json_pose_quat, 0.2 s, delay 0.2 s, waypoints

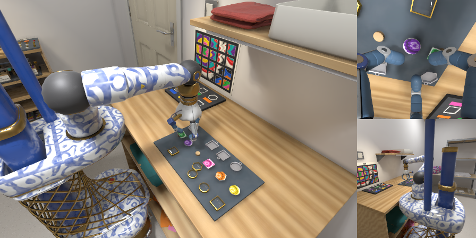R 381 -300 56, 0 0 -100, 24 97 0, 39, tips 0 -28 132, 24 14 132, -24 13 132. Base. Camera 66 -732 556, 42 66 -63, 84 -55 -2
{"arm": {"position": [0.381, -0.300, 0.056], "rotation": [0.002, 0.120, 0.993, -0.002], "gripper": 0.039, "thumb": [0.000, -0.028, 0.132], "index": [0.024, 0.014, 0.132], "middle": [-0.024, 0.013, 0.132]}, "base": [0.000, 0.000, 0.000]}

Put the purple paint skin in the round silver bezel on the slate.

{"arm": {"position": [0.374, -0.309, 0.044], "rotation": [-0.002, 0.127, 0.992, -0.002], "gripper": 0.040, "thumb": [0.000, -0.027, 0.133], "index": [0.024, 0.013, 0.132]}}
